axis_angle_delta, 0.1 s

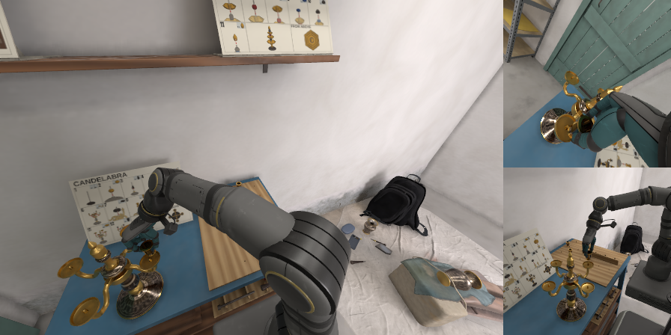R 344 305 270, 0 -1 -100, 3 100 -1, 13, tips 13 20 104, 13 54 105, 6 38 52. Base. Camera 21 128 707, 76 -29 -59, -36 -93 0

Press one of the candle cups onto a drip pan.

position: -0.6 0.8 0.1; rotation: 0.24 -0.11 0.97 1.8; gripper: 0.0; thumb: 0.2 2.6 -0.9; index: 0.5 -2.5 -1.1; middle: 0.0 0.0 0.1
base: 0.0 0.0 0.0
